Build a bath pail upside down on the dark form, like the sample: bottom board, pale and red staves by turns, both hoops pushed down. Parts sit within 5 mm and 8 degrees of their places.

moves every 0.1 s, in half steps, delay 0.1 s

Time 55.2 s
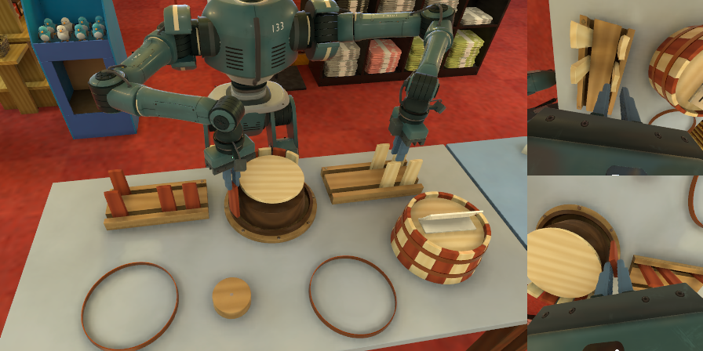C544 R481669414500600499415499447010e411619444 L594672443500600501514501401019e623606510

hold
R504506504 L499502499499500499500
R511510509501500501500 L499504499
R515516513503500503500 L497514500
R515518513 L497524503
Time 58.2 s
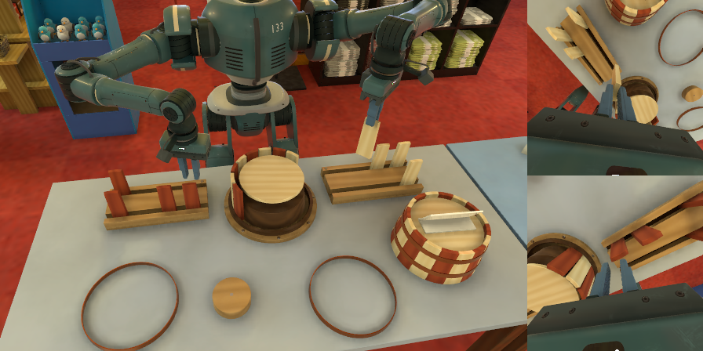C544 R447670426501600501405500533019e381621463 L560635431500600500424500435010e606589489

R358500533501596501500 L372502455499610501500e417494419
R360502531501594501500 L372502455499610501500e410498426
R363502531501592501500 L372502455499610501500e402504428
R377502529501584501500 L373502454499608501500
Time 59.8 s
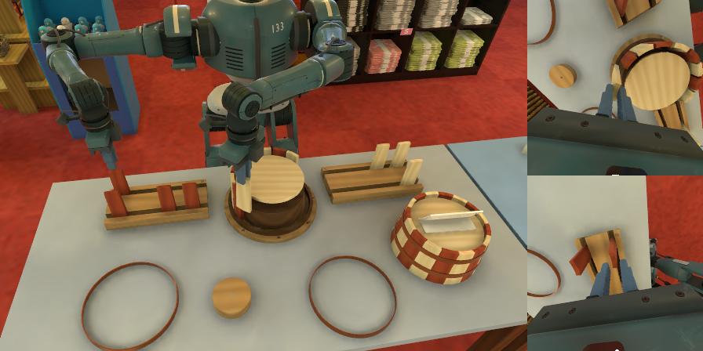C544 R400671437501600500486500599019e361620502 L489663406500600501557499582010e544610456

L501552501
L500520500
hold
hold
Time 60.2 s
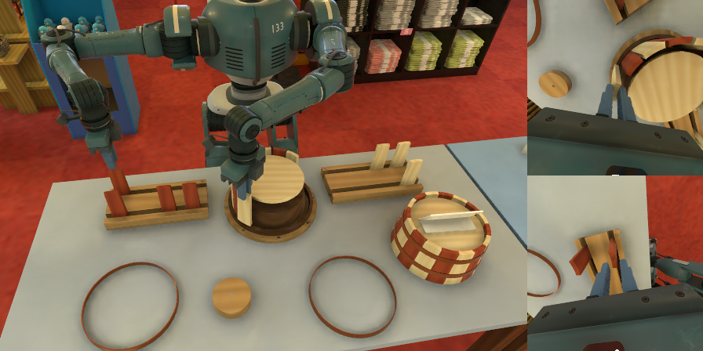C544 R400671437501600500486500599019e361620502 L489670406500600501558500581010e545614456

R500502497 L504502504
R500506497 L507506510499500499500
R500514497499500501500 L511512514
R500522497 L511514514500500497500
R499528499 L507520510501502499500
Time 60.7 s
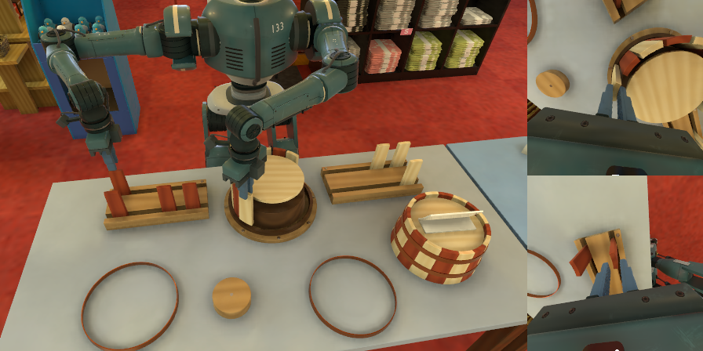C544 R401673436500600499486501599019e361620502 L491672408501600500558500581010e549614456

R499530499 L500524503
R500522500 L497522500500502500500
R500512500 L497516500
R500506500 L500510500
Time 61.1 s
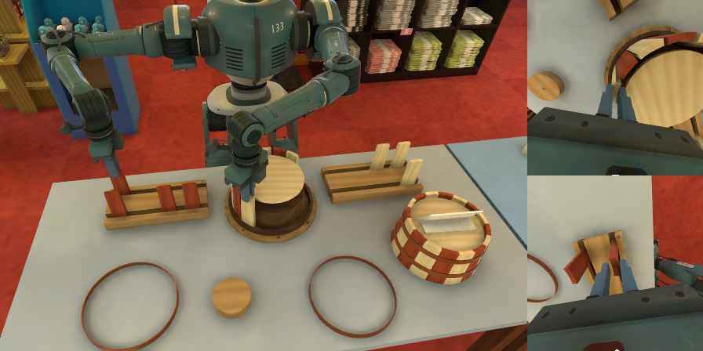C544 R400679436500600500486500599019e361621502 L491677409502600500559499580010e548616455

R500502500 L500504500
hold
hold
R500500500500500500481 L500500500500502500510
L500500500500500500509
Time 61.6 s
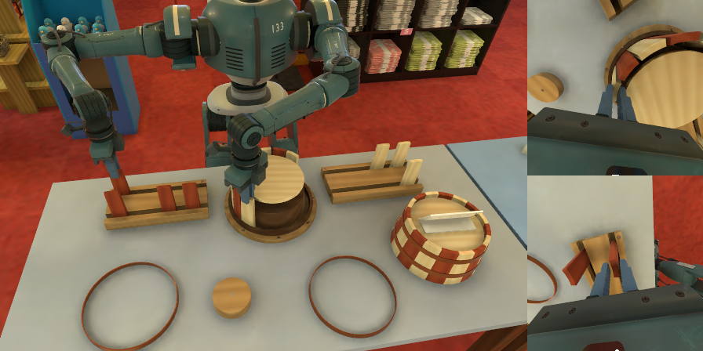C544 R400679436500600499486501599019e361621502 L491677409501600500560499580010e549617455

L500500500500500500500
hold
hold
hold
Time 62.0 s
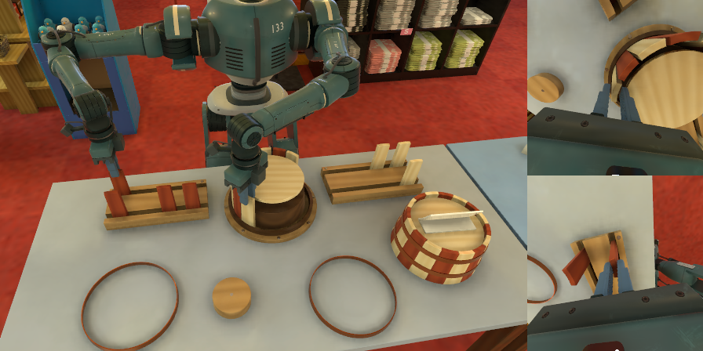C544 R400679436500600499486501599010e361621502 L491677409501600500560499580019e549617455

hold
hold
R500486500 L500488500
R501464499 L500476500
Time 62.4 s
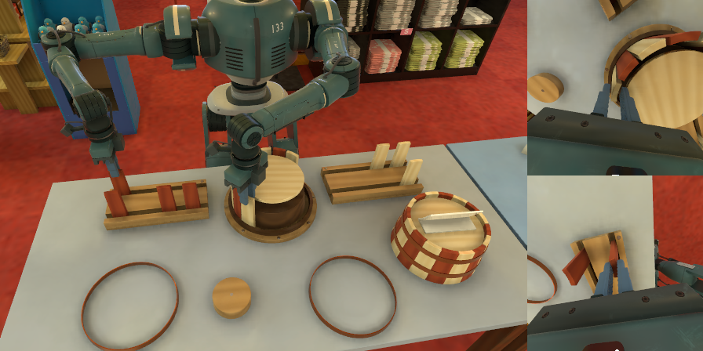C544 R400679436500600500486500599010e361621502 L491677409501600500560499580019e549616455

R504422499500498500500 L503466503
R514384494500490500500 L511466506500498500500e513474502
R540358481500470500500 L535476519500492500500
R570354465501446501500e536470400 L563492533500486500500
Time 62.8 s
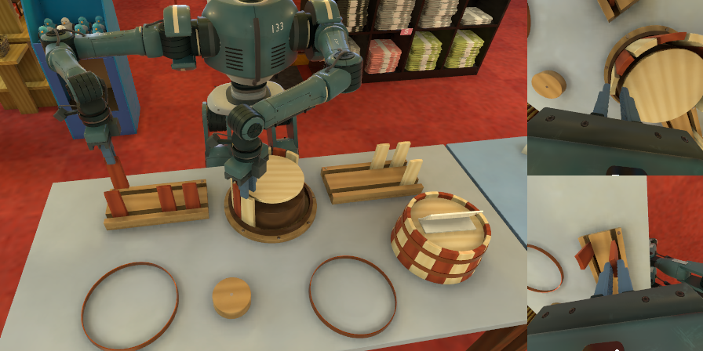C544 R403659435500600499480501598010e363619496 L493670410502600500559499581019e553611456

R604376451501420501500 L593500546500480500500
R628406445500400500500e573450372 L613500558500474500500
R639450445501392499500e580444390 L621498563500472500500
R641482443499390499500e586436410 L624500566501472501500
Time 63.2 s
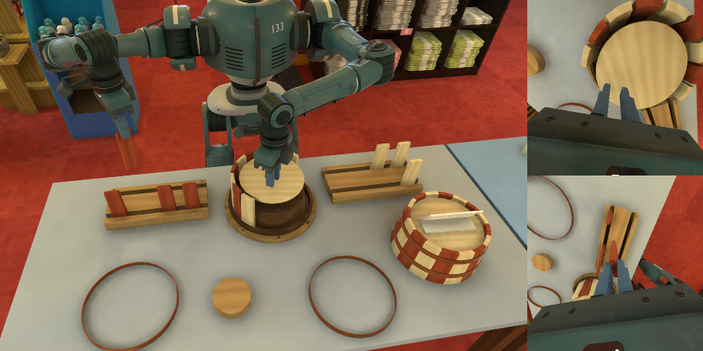C544 R426635425500600500426500568010e377608470 L514670421501600499545500589019e580609462

R639498445499390499500e594450419 L624500566503472500500
R640502449499392499500e605472419 L624500566501472499500
R645504450499390499500e615472429 L625500568501472499500
R643504452499390499500e621476440 L625500568500472500500
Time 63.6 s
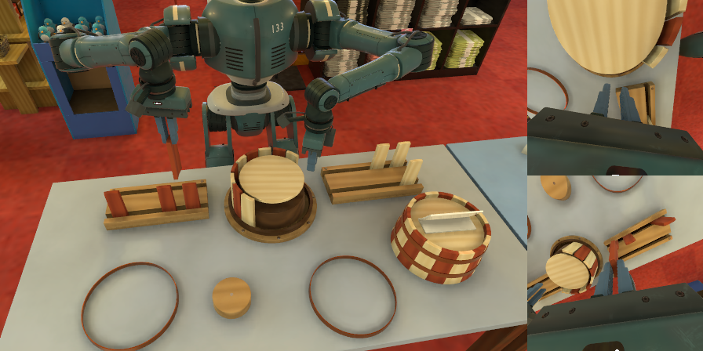C544 R456634414500600501400500492010e399600452 L540670435501600500526500597019e605608479

R643502455499390499500e629488449 L625500568500472500500
R643504457499392499500e636498459 L624500566501472499500
R629514463497398497500e626506471 L625502565501472499500
R609532471499408499500 L624502563501474499500
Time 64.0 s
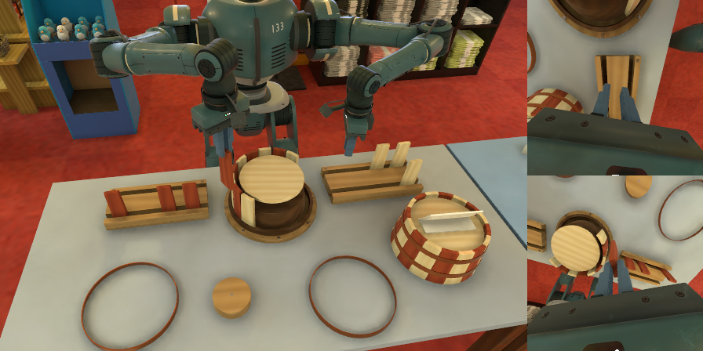C544 R483634405499600501430500428010e421598444 L563670448500600500507500600019e619610498

R571570481499434499500 L610506560501476499500
R537610489499458499500 L591506550500480500500
R510632493499480499500 L559506532500486500500
R500630497 L532504516501492499500
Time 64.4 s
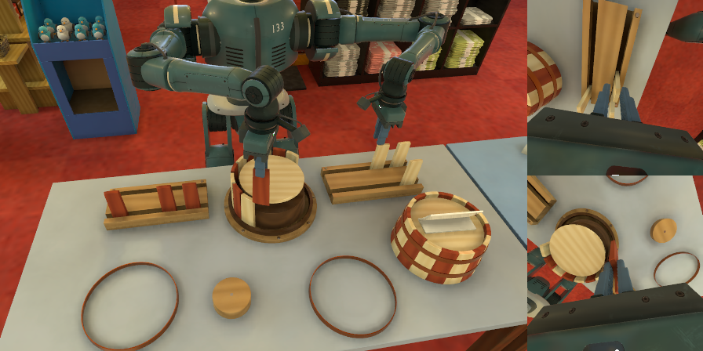C544 R500652401499600500477500403010e436608440 L589671462500600499488501599019e628617527

R499594499
R500554500
R500522500 L500500500
hold
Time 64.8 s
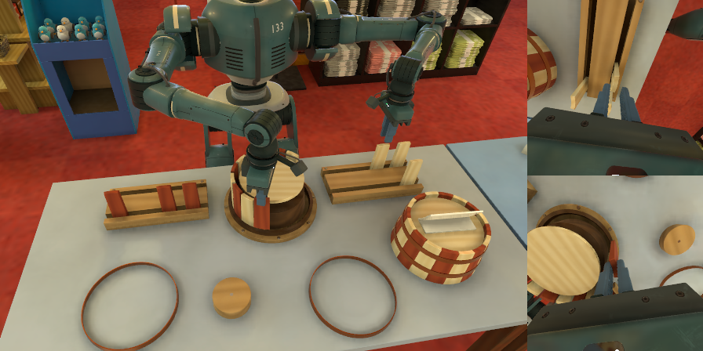C544 R500669401500600500478500403010e435615439 L591671463500600500486500599019e628617528

hold
hold
R500504508
R501508516 L500504500
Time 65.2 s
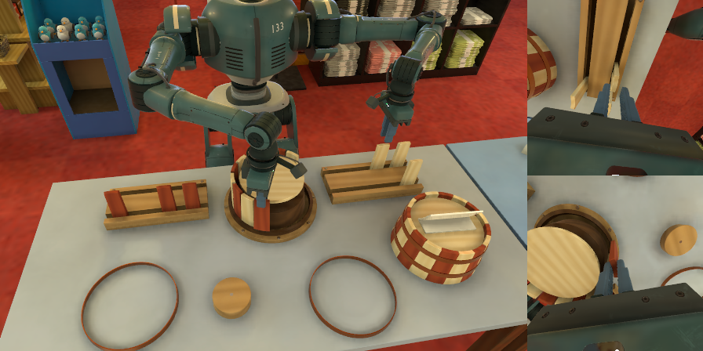C544 R500670401500600500477500403010e434615439 L591671463500600500486500599019e628617528

R503512523501502501500 L500516500
R504516524 L500526500
R503522517500502500500 L501530501
R499526507500502500500 L500530500
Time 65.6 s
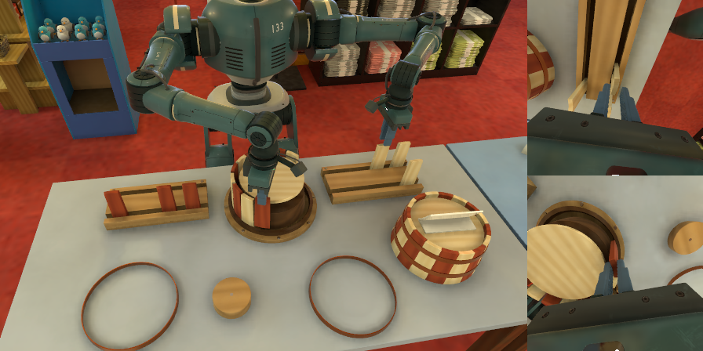C544 R500673406499600500476500403010e433617439 L591676463500600500486500599019e628618528

R497522500 L500522500
R499516499500502500500 L500514500
R499508499
hold
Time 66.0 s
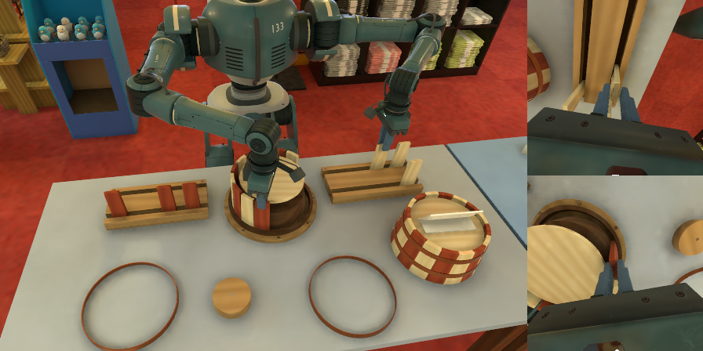C544 R500677406499600500475500403010e433619439 L591680463500600500486500599019e628619528

R500500500
R500500500500500500510 L500500500500502500481
R500500500500500500509
hold
hold
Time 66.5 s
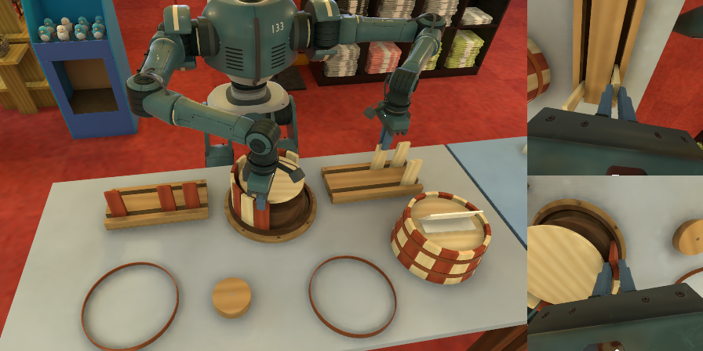C544 R500677406499600500475500403019e433619439 L591680463500600500487500599010e628619528

hold
hold
R500490500 L500484500
R500478500 L499462499
R496470501 L497422497500496500500
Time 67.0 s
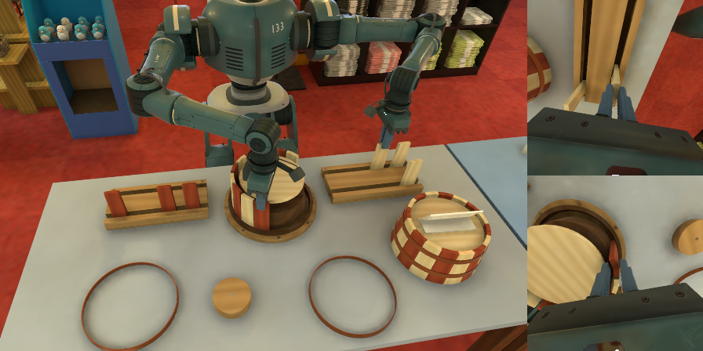C544 R500675406499600500475500403019e433618439 L591676463500600500487500599010e628618528

R487468504500498500500 L490386493503490500500
R465478510500494500500 L469370477503470500500e492452452
R435492516500488500500 L445378459500446500500e481440421
R401500522501482499500 L421412437500420500500e470440401
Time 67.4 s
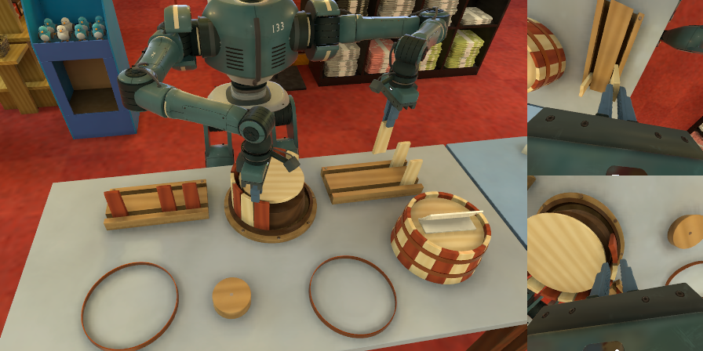C544 R492670408499600500479499402019e424615440 L585650458500600500465500594010e626610518

R380500529501478499500 L403456424500402500500e456446386
R371500531500478500500 L396484417500392500500e444450386
R370500533500478500500 L395498418500390500500e434456393
R368502534500476500500 L395504418500390500500e424462400
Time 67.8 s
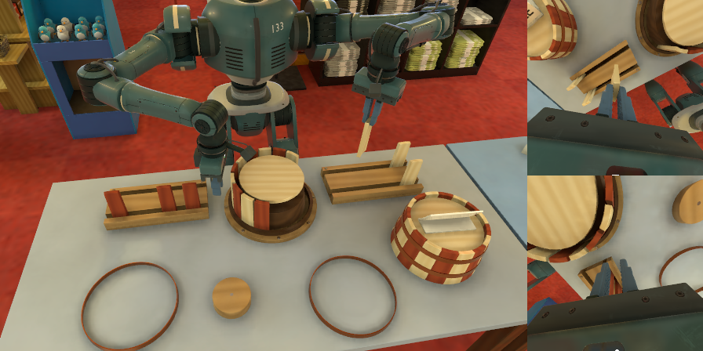C544 R465670414500600499496499400019e398616450 L564644441501600501409500542010e614598494

R370502533501476501500 L395504416500390500500e416468406
R382502529503480500500 L395502416500390500500e406472413
R402502523501484499500 L395502416497388500500
R436502515500488500500 L396504417497388500500
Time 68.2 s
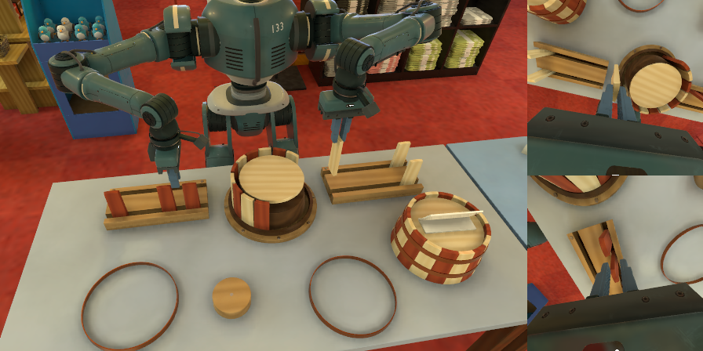C544 R440671420501600500511500401019e379617466 L541644423501600501407501463010e593592475

R467502510 L396504417500390500500
R489502503501498501500 L400504416500390500500
L406504421499390499500
L426504439499396499500
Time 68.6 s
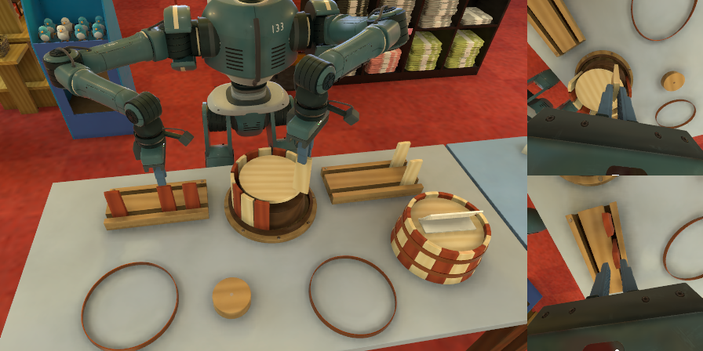C544 R436671422500600500514500401019e376618469 L519644406501600501464502407010e566592463

L449510457497408500500
L475536477499434501500
L492566491499460501500
L500596497500482500500
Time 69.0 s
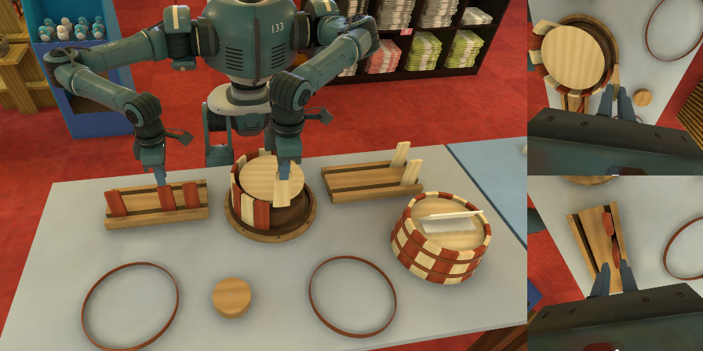C544 R436671422500600500514500401019e376618469 L512652400500600500515500401010e556596460

L503608500
L503588500
L501552499
L500522500
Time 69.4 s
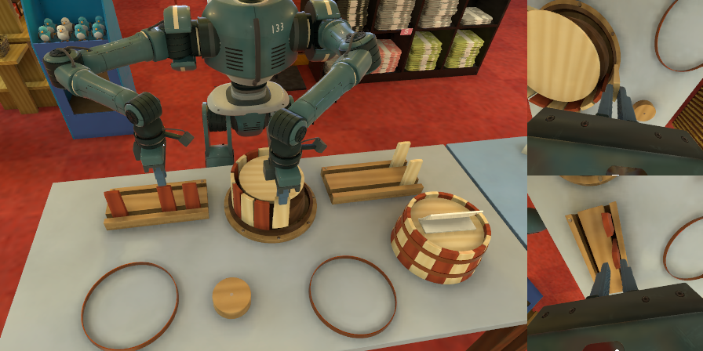C544 R436671422500600500514500401019e376618469 L512670400500600501517501401010e558604457

hold
L500500500
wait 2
R499502499 L499502507
R497504500 L497506514500502500500
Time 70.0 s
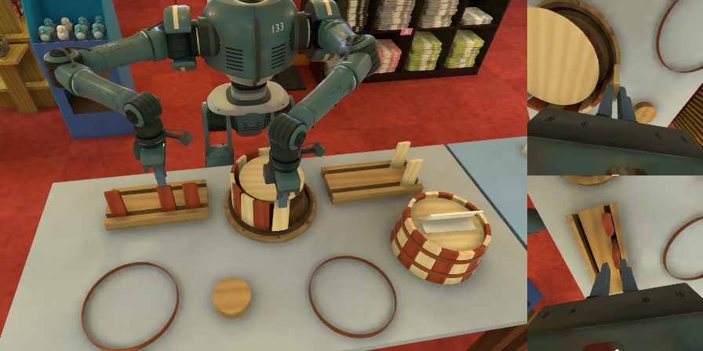C544 R436671422500600500514500401019e376618469 L512671400500600501517501401010e558604457

R497514500499500501500 L497508520499504499500
R499524499 L496512521499504499500
R499530499 L496518513
R499528499 L497524503500502500500
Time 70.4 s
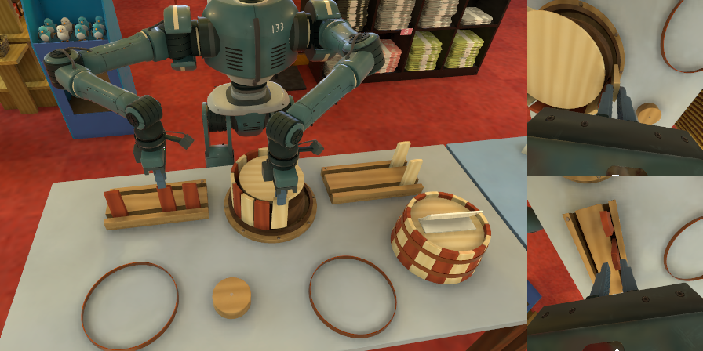C544 R436675421500600500514500401019e376619469 L511673404501600500514499401010e561604458

R499520499 L497524500
R499512501 L499516499500502500500
R500506500 L500508500
hold
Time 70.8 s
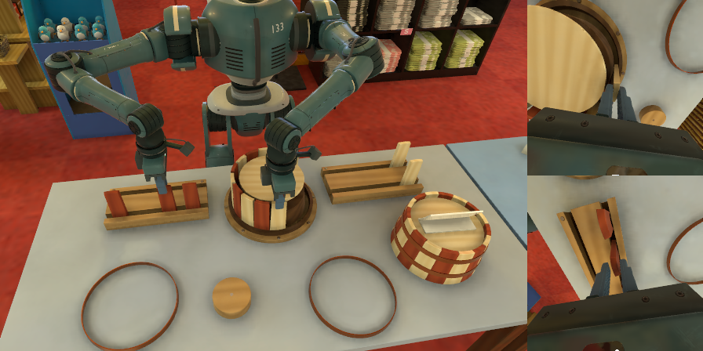C544 R435679421500600500514500401019e376620469 L511677404501600500513500401010e560606457

R500500500
hold
R500500500500500500481 L500500500500500500510
L500500500500500500509
hold
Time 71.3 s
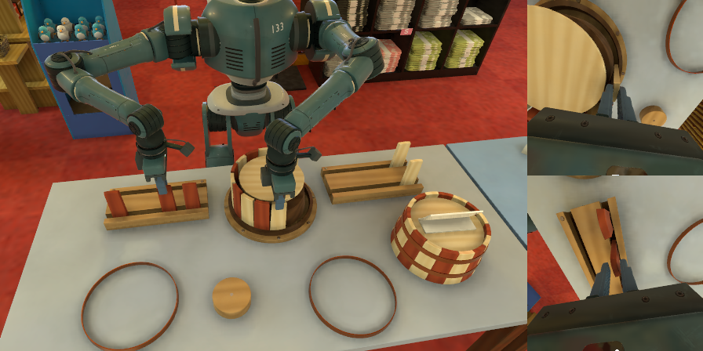C544 R435679421500600500514500401018e376620469 L511678404501600500513500401013e560606457

hold
hold
hold
hold
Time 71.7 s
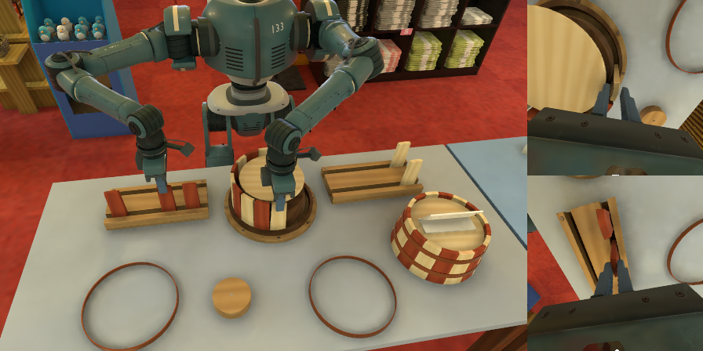C544 R435679421500600500514500401010e376620469 L511678404501600500513500401019e560606457

hold
hold
hold
hold
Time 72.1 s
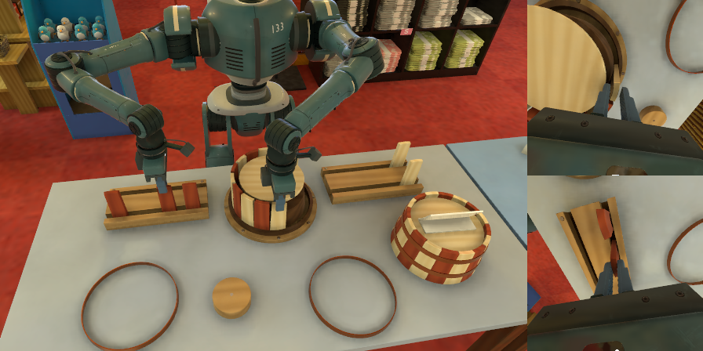C544 R435679421500600500514500401010e376620469 L511678404501600500513500401019e560606457

R500484500e500488500 L500488500e501500499
R500462500 L500476500e499480504
R501422501 L504466501
R500386500500502500500 L510464507
